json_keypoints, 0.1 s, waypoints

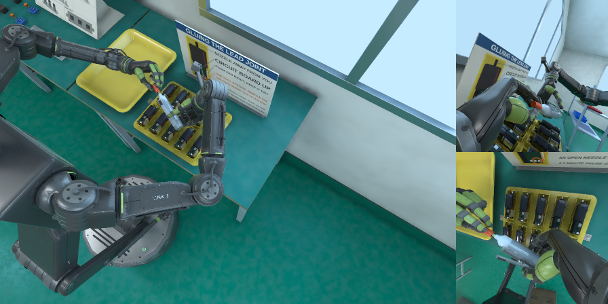R 433 -162 948, -71 59 -39, 51 5 -86, 40, tips 15 19 125, 21 74 125, 4 74 125, -12 74 122, -28 70 109. L 484 -43 969, -42 -88 -23, -74 48 -48, 8, tips 14 -34 125, 24 -59 126, 6 -55 125, -10 -41 65, -22 -39 59. Base. Camera 145 -580 1797, 30 20 -93, 55 -84 0
{"right": {"points": [517.9, -233.0, 994.0, 417.7, -163.5, 973.4, 448.2, -160.8, 921.7], "thumb": [14.9, 18.8, 124.5], "index": [20.7, 73.7, 125.5], "middle": [4.0, 74.1, 125.3], "ring": [-12.1, 74.1, 121.7], "little": [-28.2, 69.7, 109.3]}, "left": {"points": [534.1, 62.0, 996.7, 473.4, -36.6, 962.2, 493.9, -50.0, 975.4], "thumb": [14.5, -34.3, 124.9], "index": [24.2, -58.9, 126.3], "middle": [6.3, -55.4, 124.7], "ring": [-9.6, -40.7, 65.0], "little": [-21.6, -38.7, 58.7]}, "base": [0.0, 0.0, 0.000]}

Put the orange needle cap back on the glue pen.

{"right": {"points": [517.1, -232.3, 995.1, 420.9, -162.1, 968.3, 443.7, -160.3, 929.2], "thumb": [14.5, 36.0, 120.8], "index": [21.1, 62.7, 123.5], "middle": [4.6, 68.3, 123.6], "ring": [-12.1, 72.8, 121.5], "little": [-28.4, 69.5, 109.3]}, "left": {"points": [532.3, 60.2, 997.3, 474.6, -40.3, 964.4, 489.2, -49.9, 974.1], "thumb": [15.7, -36.8, 124.3], "index": [23.4, -54.6, 124.7], "middle": [6.3, -55.4, 125.6], "ring": [-9.6, -40.8, 64.2], "little": [-21.5, -38.7, 58.7]}, "base": [0.0, 0.4, 0.000]}
